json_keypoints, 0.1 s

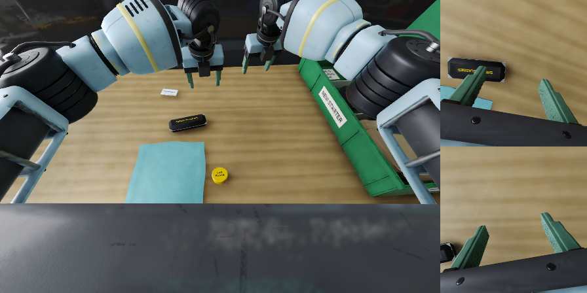R 721 -131 178, 28 6 -96, 22 -98 1, 77. L 631 53 181, 25 4 -97, 15 -99 0, 77. Base. Head 0 58. Camera 164 0 518, 53 0 -85, 0 -100 0
{"right": {"points": [687.7, -138.0, 292.9, 710.9, -84.1, 177.6, 732.0, -178.5, 178.3]}, "left": {"points": [600.9, 48.5, 296.8, 638.4, 5.3, 180.8, 624.2, 100.7, 180.8]}, "base": [0.0, 0.0, 0.000], "head": [0.002, 1.010]}

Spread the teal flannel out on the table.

{"right": {"points": [687.7, -137.6, 293.1, 710.8, -83.8, 177.8, 732.0, -178.2, 178.5]}, "left": {"points": [601.0, 48.9, 296.5, 638.6, 5.7, 180.6, 624.3, 101.1, 180.5]}, "base": [-8.7, 29.6, 0.018]}
